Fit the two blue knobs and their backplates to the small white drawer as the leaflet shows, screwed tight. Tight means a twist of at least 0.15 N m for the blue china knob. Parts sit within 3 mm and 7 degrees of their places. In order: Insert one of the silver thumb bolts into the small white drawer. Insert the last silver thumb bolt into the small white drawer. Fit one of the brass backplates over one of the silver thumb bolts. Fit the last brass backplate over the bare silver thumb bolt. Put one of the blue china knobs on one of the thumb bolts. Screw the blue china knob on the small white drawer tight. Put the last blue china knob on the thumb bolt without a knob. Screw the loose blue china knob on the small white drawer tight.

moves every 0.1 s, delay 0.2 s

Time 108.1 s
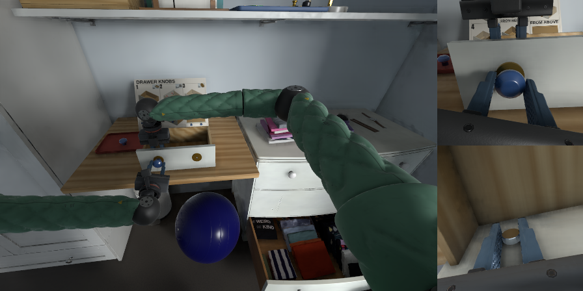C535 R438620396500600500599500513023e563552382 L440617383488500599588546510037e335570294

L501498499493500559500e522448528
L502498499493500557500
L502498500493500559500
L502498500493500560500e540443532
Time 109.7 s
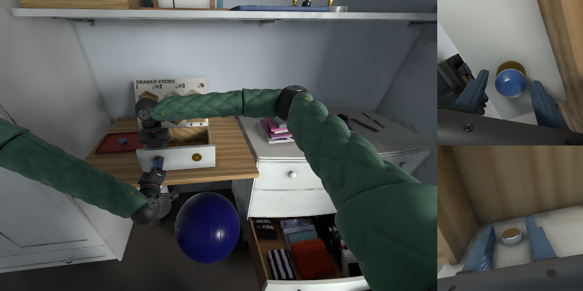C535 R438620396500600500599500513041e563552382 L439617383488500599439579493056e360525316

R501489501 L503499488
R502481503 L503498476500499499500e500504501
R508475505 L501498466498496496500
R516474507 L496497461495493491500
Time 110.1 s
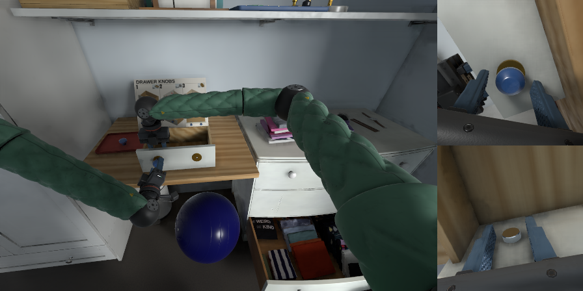C535 R438616396500600500599500513041e563551381 L440617379488501599440579492056e360525316

R528482507 L491497467493491488500
R538492506 L487497476493490486500
R544497506 L484496485494489485500
R545498506 L481496490494488484500
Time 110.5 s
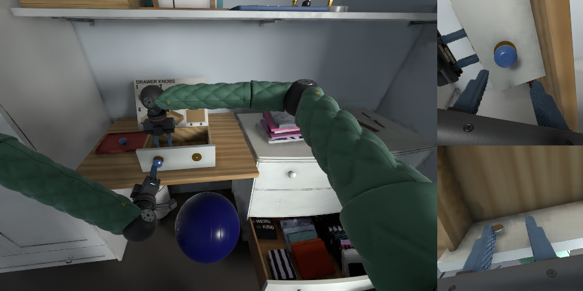C535 R448609400500600500599500513041e573548381 L436616366478512597454586479056e353529311

R544498505 L479495493494489484500
R544498504e536502493 L477494496494489484500
R540497504e531501493 L476494500495489483500
R534497503e524502494 L478495504496489484500
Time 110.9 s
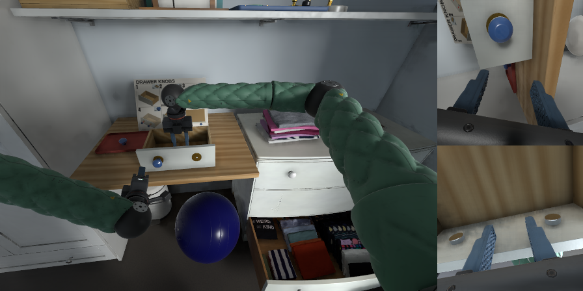C535 R466609402500600500599500513041e590548378 L427615363467527590480592465056e341532300

R525499503500501500500e518502495 L478496507496489483500
R516499502e510502497 L479495509496489483500
R507499500e501505500 L479496510496489483500
L480495512496489484500
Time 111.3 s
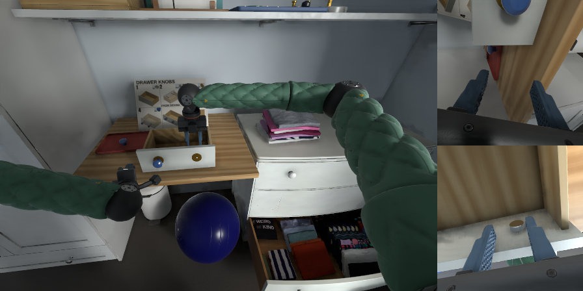C535 R476609404500600501599500512041e600547375 L418613366461541583508591459056e332534289

R501498499 L481496513496489484500
L482497514496489483500
L483496515496489483500
L484496516496489484500
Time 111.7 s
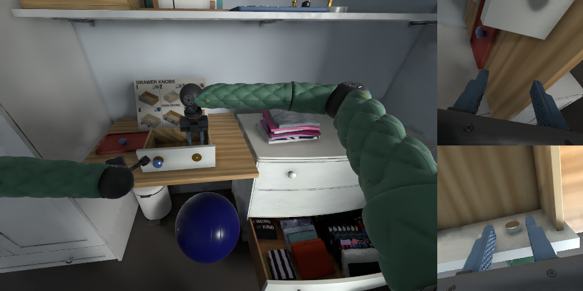C535 R477609404500600500599500512041e601548375 L410613372460555573536583457056e327536281

L484497518496489484500
R501499499 L484497519496489484500
L484497520496489484500
L484497521496488484500
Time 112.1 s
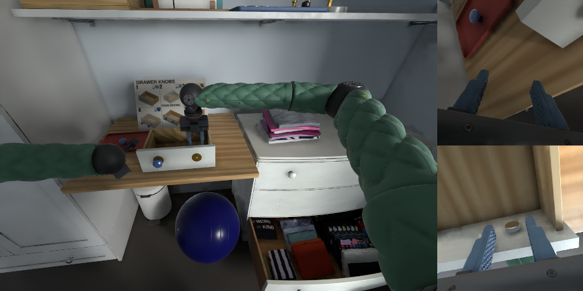C535 R477609404500600500599500512041e601548375 L403612379463568564560570460056e324537276

L485497523496488484500
L486497524495488484500
L486497525494488484500
L486497526493489485500
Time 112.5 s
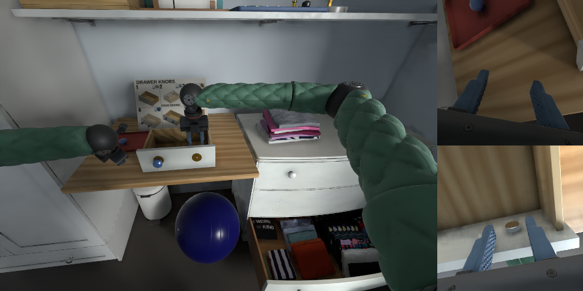C535 R477609404500600500599500512041e601548375 L396612389470579553580551468056e323539275

L486498527493489485500e507503514
L485498529493488486500
L485497531492488486500
L486498532490488487500
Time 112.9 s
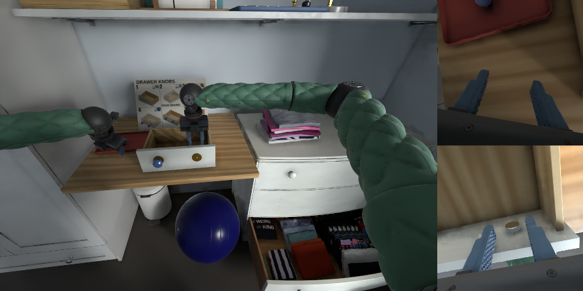C535 R477609404500600500599500512041e601548375 L390612400481590540593529479056e325540279

L486500535489489488500
L485500538488489489500
L484500541487489490500e531509546
L485501541487489492500e537509551
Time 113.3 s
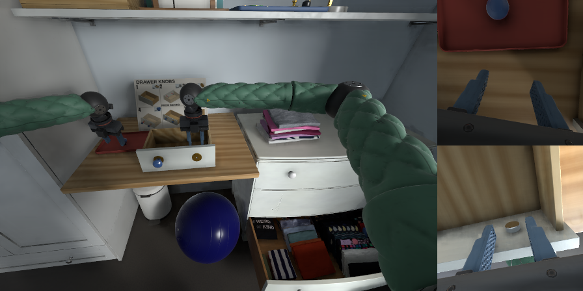C535 R477609403500600500599500512041e601547375 L383612415492597523599510492056e331542289

L487502541487490495500e542510551
L489504537489492497500e544514551
L492506528493496499500e538514542
L494506520496498500500e531513532
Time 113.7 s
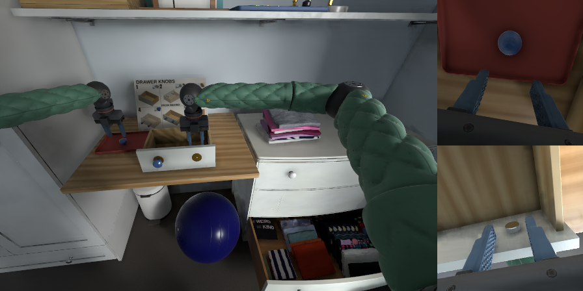C535 R477609403500600500599500512041e601547375 L377614431500600504600500505056e345545306

L496504511
L498503505
hold
hold
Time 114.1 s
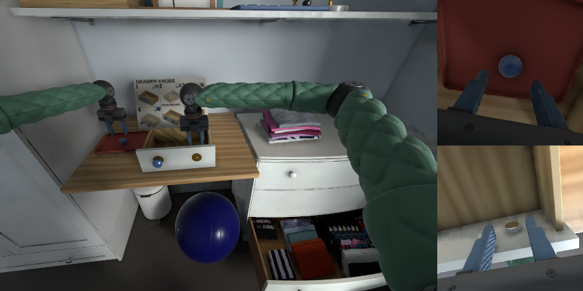C535 R477609403500600500599500512041e601547374 L375616437500600500600500507056e351547312

L501499499
hold
hold
hold
